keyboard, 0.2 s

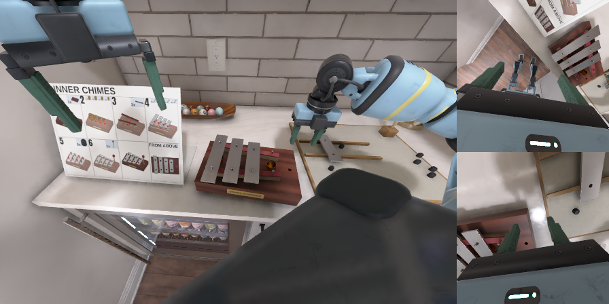R 247 330 383, 0 100 0, 99 0 -12, 56. L -166 120 211, 0 100 0, 86 0 51, 110. Base. Camera 439, 0 71 71, 100 0 0

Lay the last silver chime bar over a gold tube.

R> d49 f7 w17 q1
